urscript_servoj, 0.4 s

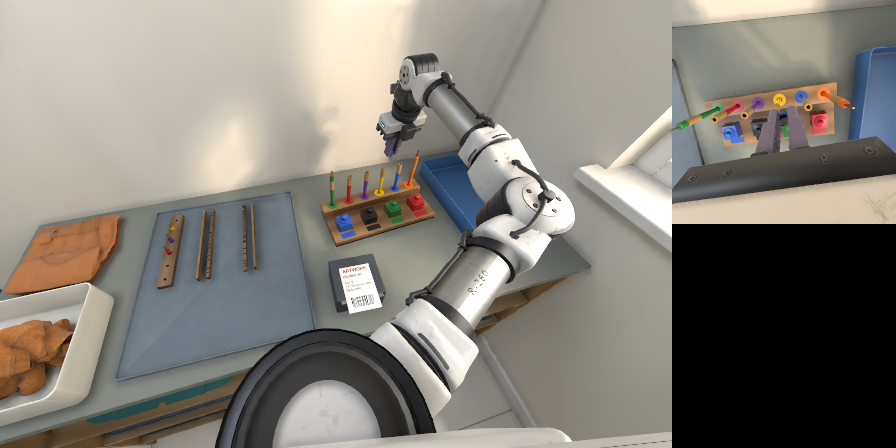R joints 58 94 -82 73 91 -88 -4, 856 -209 1024, 19 6 -98, 34 -94 1, 11. Torso joints 678. Base. Camera 245 -6 1464, 62 -5 -78, -7 -100 0
servoj([1.0057, 1.6320, -1.4239, 1.2765, 1.5882, -1.5296, -0.0724])
rq_move(229)
set_torso([0.678])
set_base([0.000, 0.000, 0.0000])

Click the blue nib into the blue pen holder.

servoj([1.0172, 1.6139, -1.4411, 1.2025, 1.5637, -1.5114, -0.0782])
rq_move(255)
